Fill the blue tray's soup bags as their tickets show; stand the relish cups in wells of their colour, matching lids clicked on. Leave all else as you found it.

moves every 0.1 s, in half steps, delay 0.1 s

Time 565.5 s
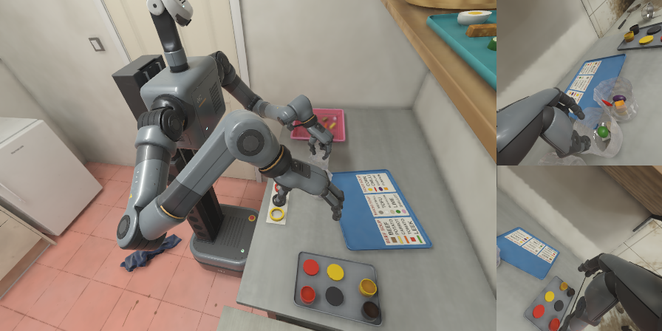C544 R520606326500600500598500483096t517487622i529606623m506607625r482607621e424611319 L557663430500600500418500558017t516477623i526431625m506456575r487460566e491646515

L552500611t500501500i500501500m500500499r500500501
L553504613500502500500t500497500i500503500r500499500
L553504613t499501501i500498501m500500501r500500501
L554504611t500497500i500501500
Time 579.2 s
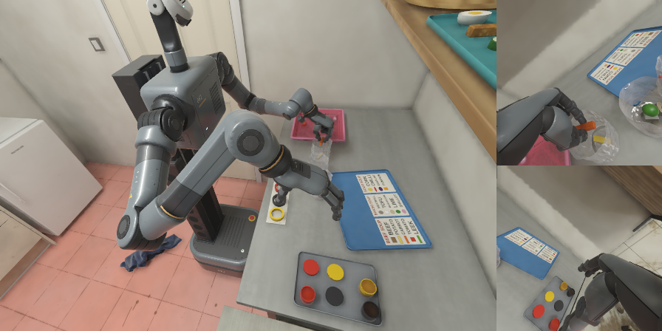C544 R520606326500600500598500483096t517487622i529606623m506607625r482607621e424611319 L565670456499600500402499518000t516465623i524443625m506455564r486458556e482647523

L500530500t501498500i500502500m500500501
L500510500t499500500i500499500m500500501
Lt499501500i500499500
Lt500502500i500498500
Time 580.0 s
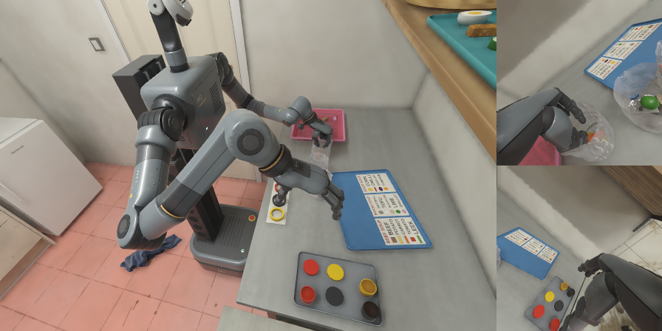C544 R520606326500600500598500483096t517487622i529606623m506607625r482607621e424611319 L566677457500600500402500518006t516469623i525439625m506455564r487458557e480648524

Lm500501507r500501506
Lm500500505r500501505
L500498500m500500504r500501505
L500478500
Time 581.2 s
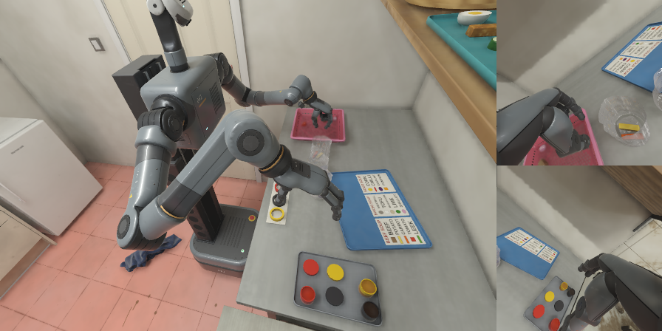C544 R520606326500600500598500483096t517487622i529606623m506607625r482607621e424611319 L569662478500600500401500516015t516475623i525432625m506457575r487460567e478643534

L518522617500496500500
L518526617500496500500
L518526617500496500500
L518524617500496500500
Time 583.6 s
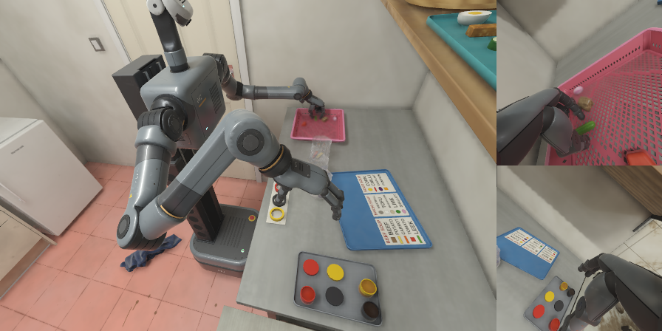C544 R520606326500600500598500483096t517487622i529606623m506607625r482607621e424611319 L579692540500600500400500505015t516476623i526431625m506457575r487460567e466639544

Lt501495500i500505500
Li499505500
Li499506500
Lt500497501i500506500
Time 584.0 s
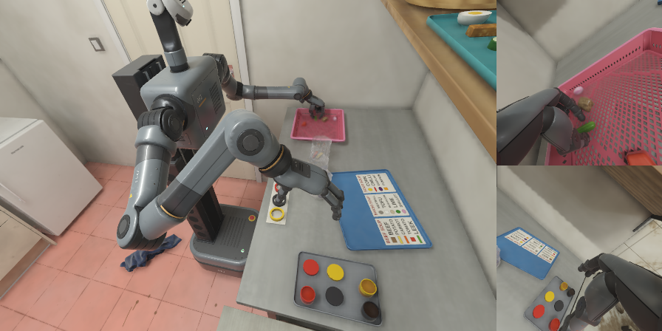C544 R520606326500600500598500483096t517487622i529606623m506607625r482607621e424611319 L579692540500600500400500505009t517471623i525435625m506457575r487460567e466639544

Li499506499
Lt499496500i499507499
Lt500494500i500506500
Lt500494499
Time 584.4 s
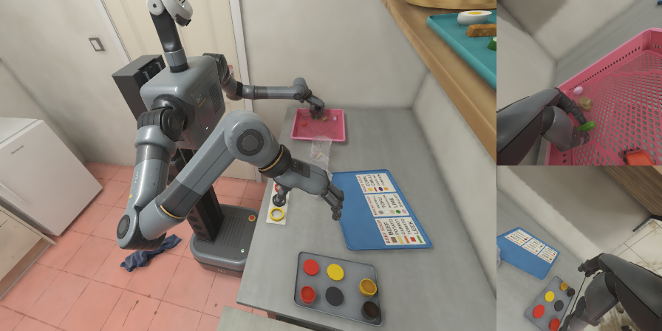C544 R520606326500600500598500483096t517487622i529606623m506607625r482607621e424611319 L579692540500600500400500505003t517469624i524442625m506457575r487460567e466639544

Lt500497499i500501499
Lt501494497i500505497m500500498r500500498
Lt501493498i500506497m500500497r500500497
Lm500500497
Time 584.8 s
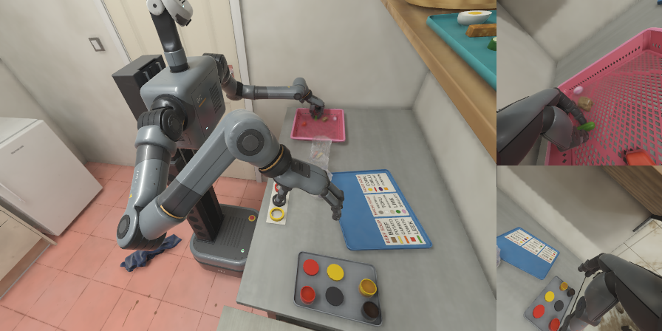C544 R520606326500600500598500483096t517487622i529606623m506607625r482607621e424611319 L579692540500600500400500505001t517467623i524443624m506457574r487460566e466639544

Lm500500497r500500497
Lm500500497r500500497
Lm500500497r500500497
hold
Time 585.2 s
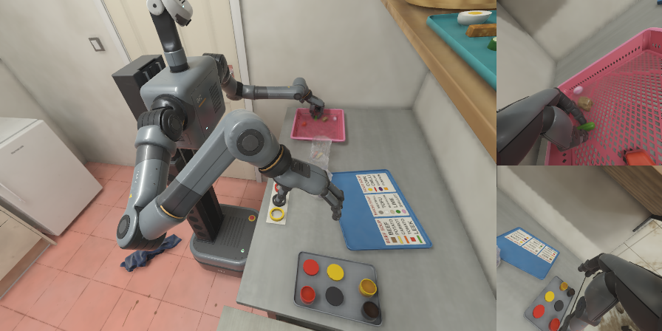C544 R520606326500600500598500483096t517487622i529606623m506607625r482607621e424611319 L579692540500600500400500505000t517467624i524444624m506456570r487460562e466639544

L500498502m500500497r500499498
L500476502
L501446496
L497422471500504500500m500499498r500499498
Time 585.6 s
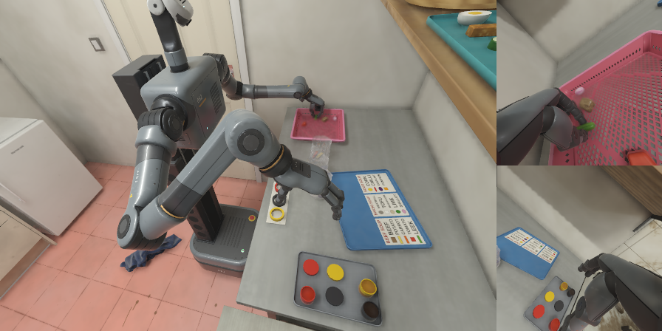C544 R520606326500600500598500483096t517487622i529606623m506607625r482607621e424611319 L579688540500600500400500505000t516466624i524443624m506456567r487459560e466638545

L490414441500510500500
L485430410500516500500
L481454389500520500500
L481468379500520500500
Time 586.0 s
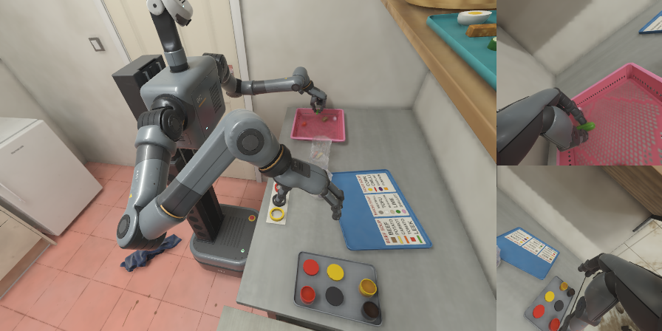C544 R520606326500600500598500483096t517487622i529606623m506607625r482607621e424611319 L576673525500600500401500513000t516466624i524443624m506455565r487458558e466636547

L479470377498520502500
L479468377498522502500
L479468377500522500500
L481470377500520500500
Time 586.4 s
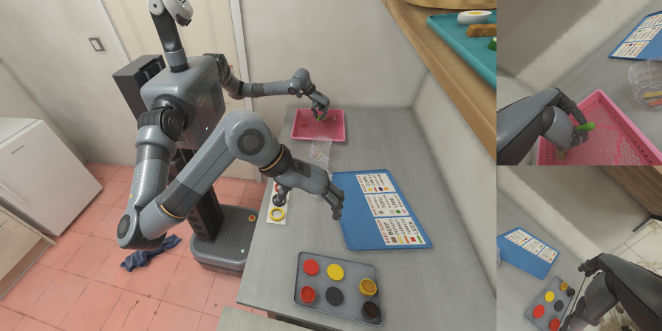C544 R520606326500600500598500483096t517487622i529606623m506607625r482607621e424611319 L572666498500600500404500529000t516466624i524443624m506455565r487458558e470638544

L479474377500520502500
L479480377500522502500
L481486379498520500500
L483502398498516500500
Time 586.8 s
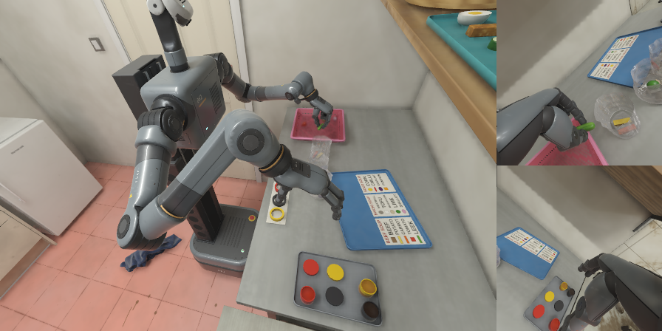C544 R520606326500600500598500483096t517487622i529606623m506607625r482607621e424611319 L568661471500600500410500543000t516466624i524443624m506455565r487458558e480640537

L486522420500514500500
L492546454
L497564483
L498564498
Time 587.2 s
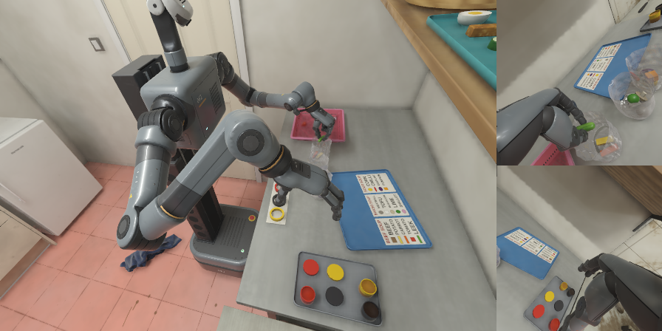C544 R520606326500600500598500483096t517487622i529606623m506607625r482607621e424611319 L565665457500600501413500550000t516466624i524443624m506455565r487458558e484642530

L500552502t502495499i500505499
L502532502t501498500i500502500
Lt500501500i500499500
Lt500501500
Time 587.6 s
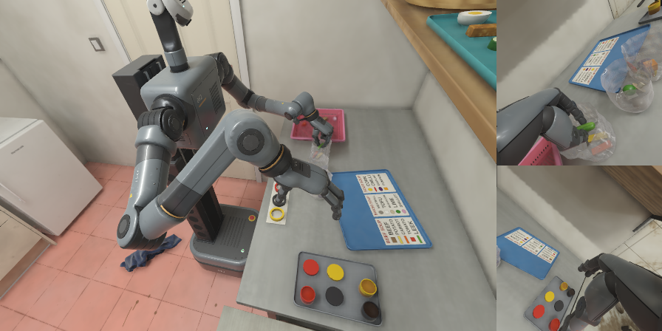C544 R520606326500600500598500483096t517487622i529606623m506607625r482607621e424611319 L566677457500600500413500550001t516467624i524443625m506455565r487458558e481645529

Lt500502500i500498500
Lt500502500i500497500
Lt500504500i500495500m500500502r500500501
Lm500501505r500501505
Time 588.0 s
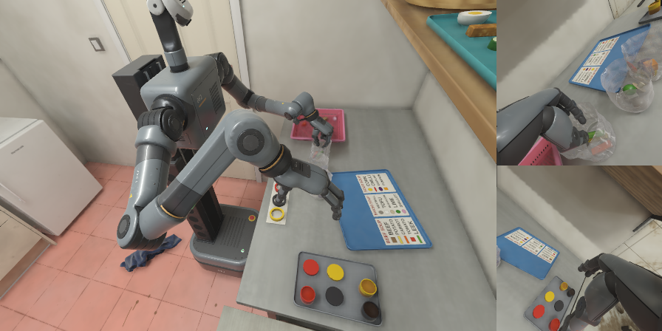C544 R520606326500600500598500483096t517487622i529606623m506607625r482607621e424611319 L565676457500600500413500550005t516469624i525440625m506455565r487458558e481645529

Li500496500m500500506r500502506
Lm500500506r500501506
Lt501500500m500500505r500500504
Lr500500503
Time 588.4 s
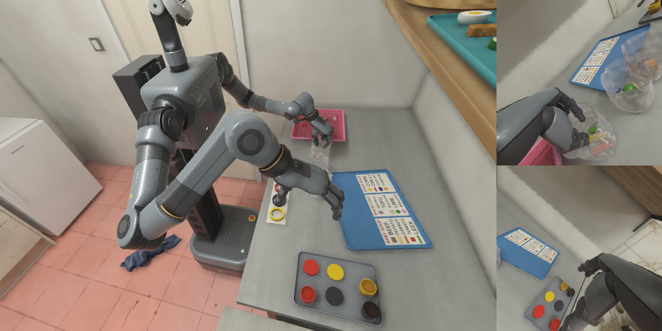C544 R520606326500600500598500483096t517487622i529606623m506607625r482607621e424611319 L566676457500600500413500550010t516472624i525436625m506456572r487460564e481645530

L500494500
L500470500
L501444506500502500500
L511430530500506500500
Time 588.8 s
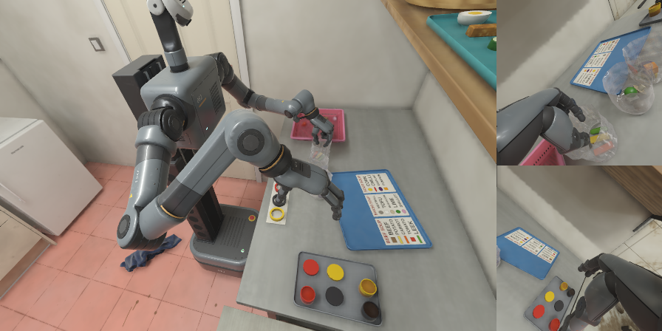C544 R520606326500600500598500483096t517487622i529606623m506607625r482607621e424611319 L566672457500600500413500550010t517472624i525436625m506456574r487460567e482644530

L522434561500510500500t500503500i500497500
L532464593500516502500t500509500i501491500
L541496615500520502500t500511500i501489500
L543514623498520500500
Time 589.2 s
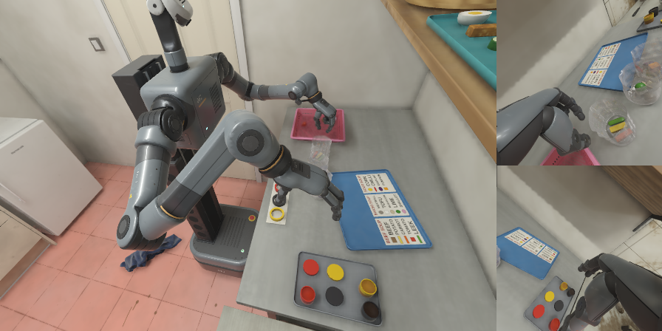C544 R520606326500600500598500483096t517487622i529606623m506607625r482607621e424611319 L571662472500600500419500558018t517477624i526430625m506456574r487460567e484638537

L543520623498522500500
L542524619500522500500
L544528619500522500500
L544530619500520500500
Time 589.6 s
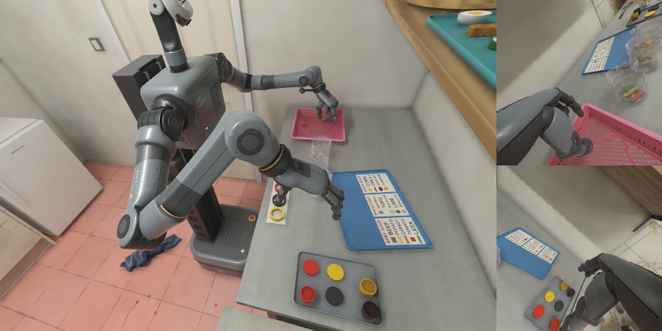C544 R520606326500600500598499483096t517487622i529606623m506607625r482607621e424611319 L580667498500600499429500571027t517483624i526424625m506456574r487460567e482630546

L542528617502520500500
L541528615502520500500
L538524606500520498500
L528520582500516498500
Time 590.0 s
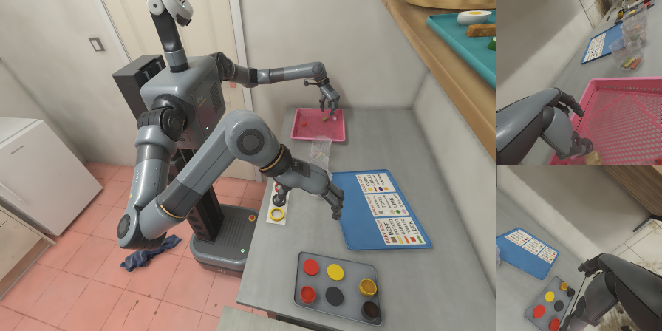C544 R520606326500600500598499483096t517487622i529606623m506607625r482607621e424612319 L589673524499600499441500581027t517483624i526424625m506456574r487460567e489625547

L517514554502510500500
L507506528502504500500
hold
hold
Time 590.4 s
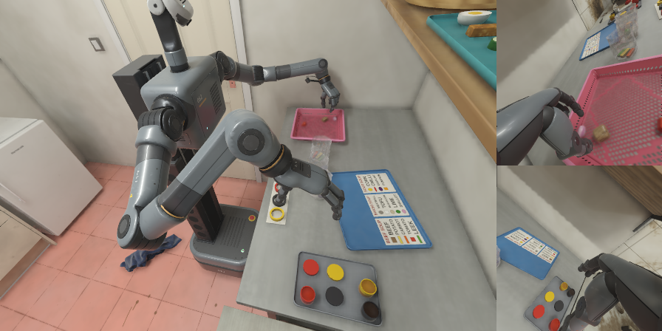C544 R520606326500600500598500483096t517487622i529606623m506607625r482607621e424611319 L593676534500600499446501584027t517483624i526424625m506456574r487460567e496621544

hold
hold
L494524497502494500500
L489546494502488500500
